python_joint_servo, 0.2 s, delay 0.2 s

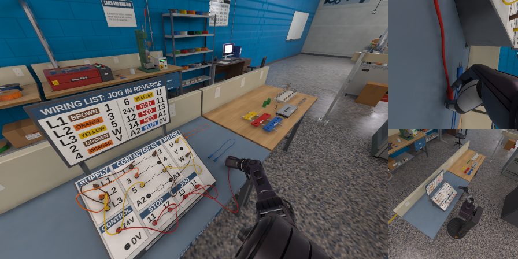R joints 2 40 35 47 90 -44 -134, 398 -618 9, 45 -58 -68, 81 58 5, 8, tips 10 25 104, 13 55 105, 5 36 62, -8 34 55, -18 33 50. Torso joints 782. Base. Head -43 35. Camera 113 -63 670, 60 -56 -58, -69 -73 0
arm.servo_j([0.035, 0.703, 0.614, 0.823, 1.573, -0.769, -2.346])
arm.gripper.move(0.008)
arm.move_thumb(0.010, 0.025, 0.104)
arm.move_index(0.013, 0.055, 0.105)
arm.move_middle(0.005, 0.036, 0.062)
arm.move_ring(-0.008, 0.034, 0.055)
arm.move_little(-0.018, 0.033, 0.050)
torso.move(0.782)
base.move(0.000, 0.000, 0.000)
head.move(-0.755, 0.612)

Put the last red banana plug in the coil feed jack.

arm.servo_j([0.040, 0.704, 0.613, 0.814, 1.574, -0.772, -2.351])
arm.gripper.move(0.000)
arm.move_thumb(0.012, 0.032, 0.104)
arm.move_index(0.013, 0.048, 0.105)
arm.move_middle(0.005, 0.037, 0.063)
arm.move_ring(-0.008, 0.034, 0.056)
base.move(0.000, 0.000, 0.001)
head.move(-0.752, 0.613)
